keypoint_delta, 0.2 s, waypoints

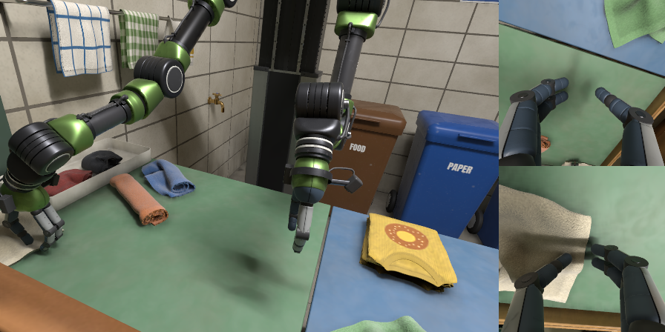R -428 447 487, 2 100 0, 99 -2 -11, 28, tips 0 -24 145, 12 22 146, -12 22 147. L 117 323 411, 0 100 0, -16 0 -99, 39, tips 0 29 145, 12 -28 147, -12 -28 147. Base. Camera 1273, 4 43 90, 100 -8 0

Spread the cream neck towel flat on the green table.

R499500501505500499496501500t500500500i500500500m500500500 L500500500t500500500i500500500m500500500 B500500500
